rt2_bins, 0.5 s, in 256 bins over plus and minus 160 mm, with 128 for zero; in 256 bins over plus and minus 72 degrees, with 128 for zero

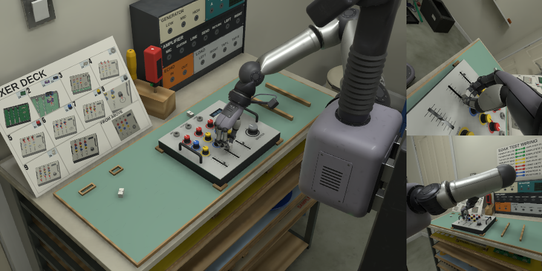R 385 -99 78, 0 0 -100, 23 97 0, 7, tips 13 30 104, 20 50 105, 6 50 105, -8 36 47. Base. Camera -123 820 970, 42 -65 -64, -84 -54 0

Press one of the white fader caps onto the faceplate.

0 129 128 120 129 129 135 255 128 128 128 128 128 128 128 128 128 128 128 128 128 128 128
